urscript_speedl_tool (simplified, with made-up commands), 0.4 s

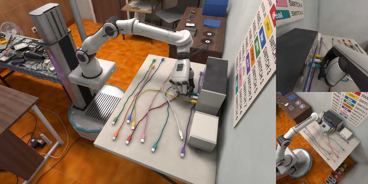R 253 670 596, 38 89 -25, -56 0 -83, 0, tips 23 55 154, 26 76 156, 9 61 101, -14 57 90, -30 56 81. Base. Camera 698, -4 73 68, 100 5 0

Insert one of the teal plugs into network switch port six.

speedl(in_tool([0.022, -0.005, 0.011, 0.00, 0.00, 0.00]), a=5)
rq_move(255)
set_thumb([0.000, 0.000, 0.000])
set_index([0.000, 0.000, 0.000])
set_middle([0.001, 0.002, -0.016])
set_ring([0.001, 0.002, -0.015])
set_little([-0.001, 0.005, -0.011])
set_base([-0.001, 0.000, 0.000])
